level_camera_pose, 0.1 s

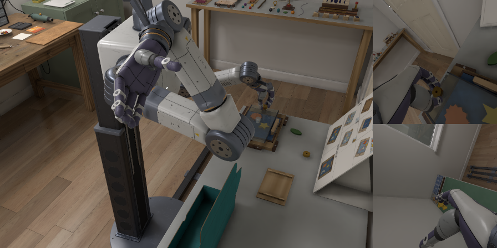R -70 295 499, 39 -5 -92, -77 53 -36, 96, tips 15 -12 123, 21 106 124, 4 106 125, -13 107 122, -28 104 102. L 330 886 1336, 0 100 0, -80 0 -60, 20, tips 14 -29 125, 24 -64 126, 7 -64 125, -10 -43 56, -22 -41 51. Base. Camera 940, -2 59 81, 100 3 0
R482574375539495408423553464096t500500500i500500500m500500500r500500500l500500500 L582721584500600500420500440020t500500500i500500500m500500500r500500500l500500500 B500500500

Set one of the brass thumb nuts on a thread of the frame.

L582721584500600500407500464005t503484495i498511497m499505497r499500500l501500500
